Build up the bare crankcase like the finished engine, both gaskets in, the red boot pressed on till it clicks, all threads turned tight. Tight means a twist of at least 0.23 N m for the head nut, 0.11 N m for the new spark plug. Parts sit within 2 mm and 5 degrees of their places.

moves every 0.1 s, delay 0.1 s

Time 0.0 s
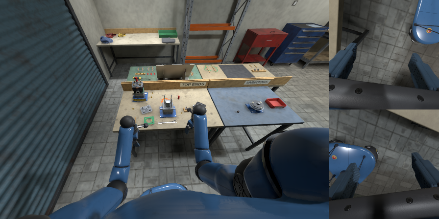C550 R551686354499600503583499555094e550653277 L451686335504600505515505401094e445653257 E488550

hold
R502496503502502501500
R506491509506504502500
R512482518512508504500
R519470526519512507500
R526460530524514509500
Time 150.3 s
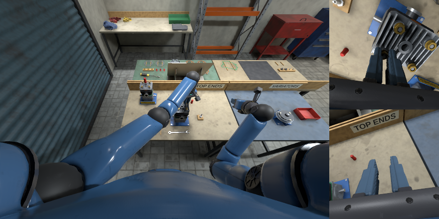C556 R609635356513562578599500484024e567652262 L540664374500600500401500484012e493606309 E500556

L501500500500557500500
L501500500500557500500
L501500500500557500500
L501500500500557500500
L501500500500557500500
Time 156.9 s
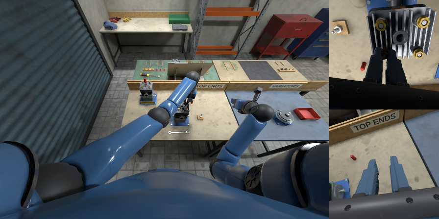C556 R609635356513562578599500484024e567652262 L540664374500600500407500537012e493606309 E500556

L501500500500557500500
L501500500500557500500
L501500500500557500500
L502500500500557500500
L502500500500557500500
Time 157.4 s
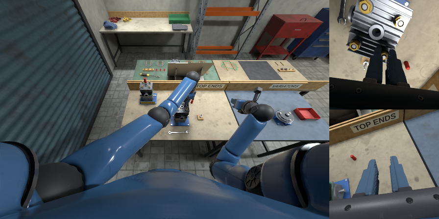C556 R609635356513562578599500484024e567652262 L540664374500600500490500600012e493606309 E500556

L502500499500557500500
L502500499500557500500
L502500499500558500500
L501500499500557500500
L501500499500557500500
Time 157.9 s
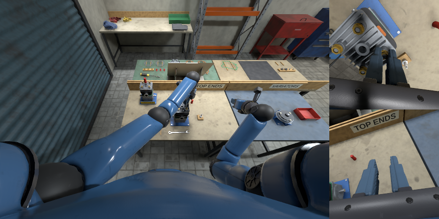C556 R609635356513562578599500484024e567652262 L540664374499600501584500555012e493606309 E500556

L501500499499557500500
L501500498499553500510
L501500498500533500507
L501500498500512500500
hold
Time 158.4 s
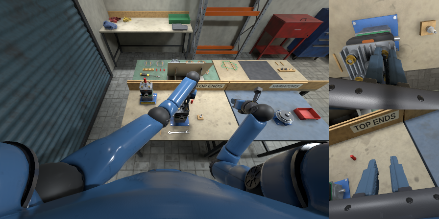C556 R609635356513562578599500484024e567652262 L540664374500600501594501465012e493606309 E500556

hold
hold
L499500500500496500500
L499500501500476500500
L499500501500455499500
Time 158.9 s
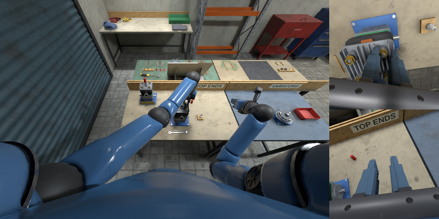C556 R609635356513562578599500484024e566652262 L540664374500600500594500465019e493606309 E500556

L500499500500447499500
L500499499500446500500
L500499499500445500500
L500500499500445500500
L500500500500445500500
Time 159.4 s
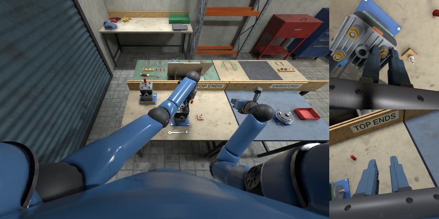C556 R609635356513562578599500484024e567652262 L540664374500600500582500557019e492607309 E500556

L500500500500446500500
L500500500500446500500
L500500500500445500500
L500499500500445500500
L500499499500445500500
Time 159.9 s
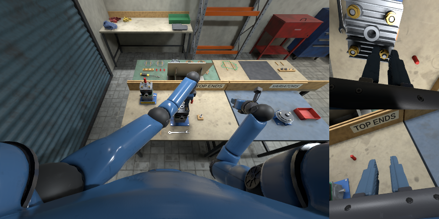C556 R609635356513562578599500484024e567652262 L540664374500600500492499600019e493606309 E500556

L500499499500445499500
L500500500500445499500
L499500500500445500500
L500499500500446500500
L500500500500445500500
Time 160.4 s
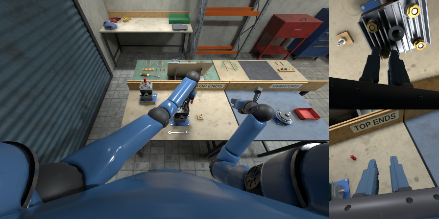C556 R609635356513562578599500484024e567652262 L540664374500600500410500543019e493606309 E500556

L500500500500445500500
L500500500500446500500
L500499500500449499500
L500499500500468499500
L499500499500489500500
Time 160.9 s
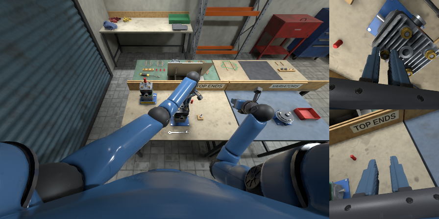C556 R609635356513562578599500484024e566652262 L540664374500600500416500445019e493606309 E500556

hold
hold
L500500500500500500481
hold
L500499500
hold
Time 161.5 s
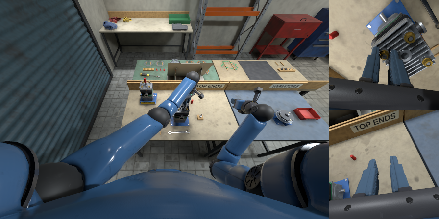C556 R609635356513562578599500484024e566652262 L540664374500600500422500437015e493606309 E500556

L500499500500504500500
L500499500500524500500
L500499500500545500500
L500499500500555500500
L500499500500556500500
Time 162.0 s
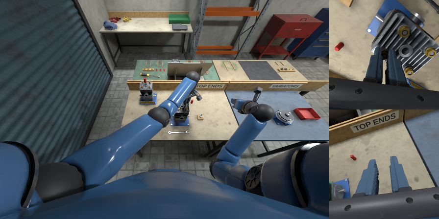C556 R609635356513562578599500484024e567652262 L540664374500600500405500468012e493606309 E500556

L501499500500556500500
L501499500500556500500
L501499500500556500500
L501499500500556500500
L501499500500556500500
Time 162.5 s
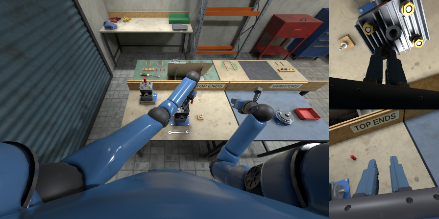C556 R609635356513562578599500484024e567652262 L540665374500600500427500568012e493606309 E500556

L501499500500556500500
L501499500500557500500
L501499500500557500500
L501499499500556500500
L501499499500556500500
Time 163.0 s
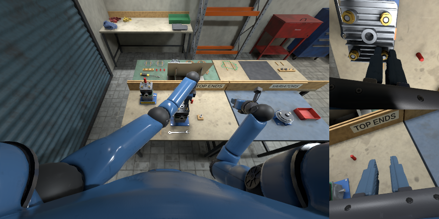C556 R609635356513562578599500484024e567652262 L540665374500600500525500597012e493606309 E500556

L501499499500556500500
L501499499500556500500
L501499499500556500500
L501499499500553500500
L501499499500534500500
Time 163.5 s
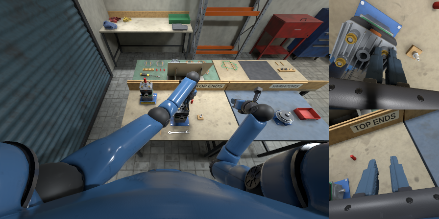C556 R609635356513562578599500484024e567652262 L540665374500600500597500525012e493606309 E500556

hold
hold
hold
L501500500500501500510
L501500500500501500506
hold
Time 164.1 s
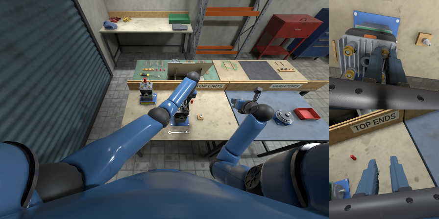C556 R609635356513562578599500484024e567652262 L540665374500600500600500496013e493606309 E500556

hold
hold
hold
L499495499
L499487499
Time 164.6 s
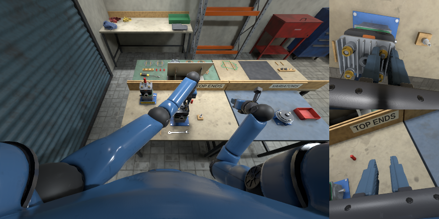C556 R609635356513562578599500484024e566652262 L540665374500600500600500495019e493606309 E500556

L499483500500493500500
L499482501500482500500
L499485501500468500500
L499490501500455500500
L499493501500449500500
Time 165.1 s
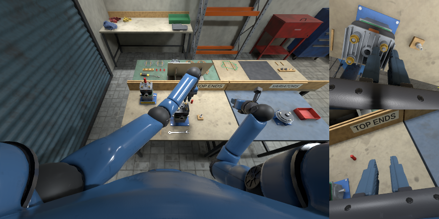C556 R609635356513562578599500484024e566652262 L540657374500600501597500523019e493606309 E500556

L499495502500446499500
L498496502500445499500
L498496501500445500500
L499496501499446500500
L499496501499446500500
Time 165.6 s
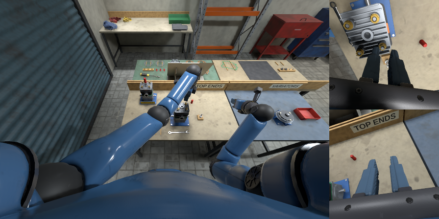C556 R609635356513562578599500484024e567652262 L539654375500600501531499595019e493605310 E500556

L498496501500445500500
L498497501500445500500
L498497501500446500500
L498496501500446500500
L498496501500445500500
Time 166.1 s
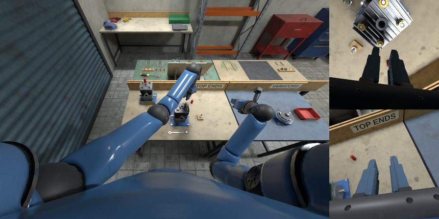C556 R609635356513562578599500484024e566652262 L538652376500600500434500575019e492604311 E500556

L499496501500445500500
L499495501500445500500
L498495501500446500500
L498495501500446500500
L498495501500445499500
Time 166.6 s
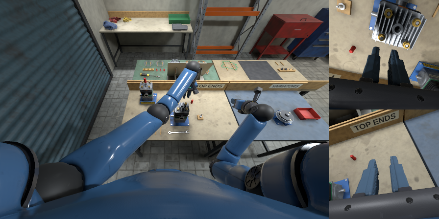C556 R609635356513562578599500484024e566652262 L537650376500600500402500481019e492603311 E500556

L498495501500445499500
L498495501499445500500
L499494501499447500500
L499494501500449500500
L499496501500457500500
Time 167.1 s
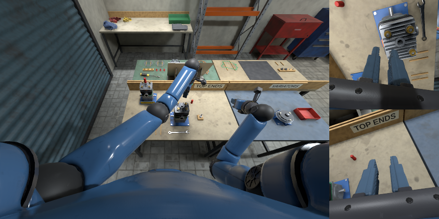C556 R609635356513562578599500484024e567652262 L536647377500600499467500406019e492602312 E500556

L499497500500470500500
L499498500500482500500
hold
hold
L500500500500500500500
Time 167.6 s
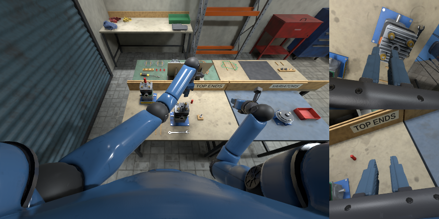C556 R609635356513562578599500484024e567652262 L536646377501600500516500401019e491602313 E500556

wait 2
R500497500 L500497499
R500491500e500491500 L500491499e501491500
R500483499e500482499 L500483500e501481500
R500477499e500478500 L500477500e501477500
R499476499e501479502 L500476499e501478500
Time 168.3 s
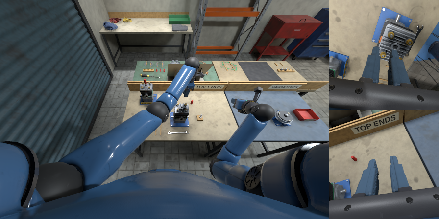C556 R609634356513562578599500484024e567651262 L536645377501600500516500401019e492601312 E500556

R499478500e501480501 L500478499e500480500
R500484500e499481498 L500484499e500482499
R500492500e498488497 L500493500e500489499
hold
hold
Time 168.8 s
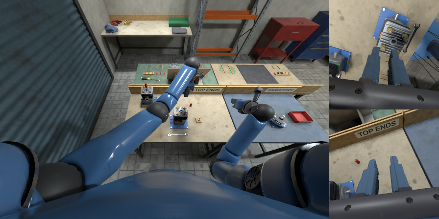C556 R609635356513562578599500484024e566652262 L536646378501600500516500401019e492602313 E500556

hold
hold
L497504496
L494512492
L489523484
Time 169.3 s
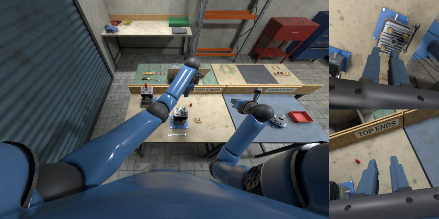C556 R609635356513562578599500484024e566652262 L536647377501600500516500401019e491603312 E500556

L484531477
L480533472
L480529472
L485521478
L491512486500500501500
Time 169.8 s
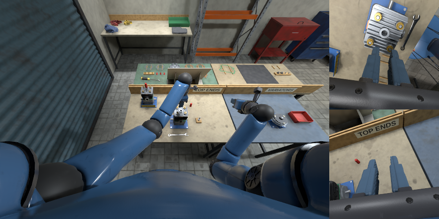C556 R609635356513562578599500484024e566652262 L527662365501600500516500401019e483624301 E500556

R501500500 L496505493
L499502498
hold
hold
L500506500
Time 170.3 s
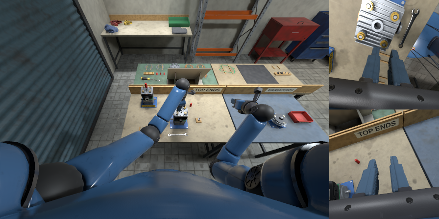C556 R609635356513562578599500484024e566652262 L524666361500600500516500401019e481628297 E500556

L500514500
L500520500
L500521500
L500518500
L500513499500500500491
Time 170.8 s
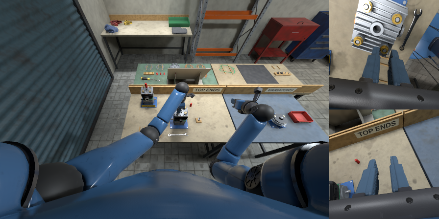C556 R609635356513562578599500484024e567652262 L525674361500600500516500401019e481629296 E500556

L500506499
hold
L500500500
hold
L500500500500500500496
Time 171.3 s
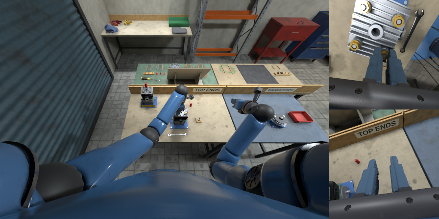C556 R609635356513562578599500484024e567652262 L525677361500600500516500401013e480630296 E500556

hold
hold
L500500500500504500500
L500500500500524500500
L500500500500545500500
L500500500500554499500
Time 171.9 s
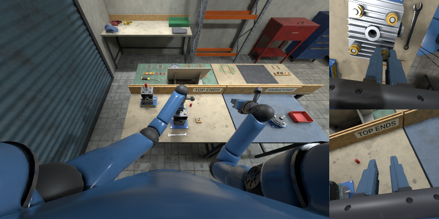C556 R609635356513562578599500484024e567652262 L525677361500600500491500400012e480630296 E500556

L500500500500557499500
L500500500500557500500
L500500500500557500500
L500500500500557500500
L500500501500557500500
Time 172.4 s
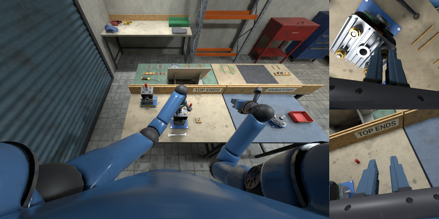C556 R609635356513562578599500484024e567652262 L525677361500600500408500461012e480630296 E500556

L500500501500557500500
L500500501500556500500
L500500501500556499500
L500499501500557499500
L500499500501557500500
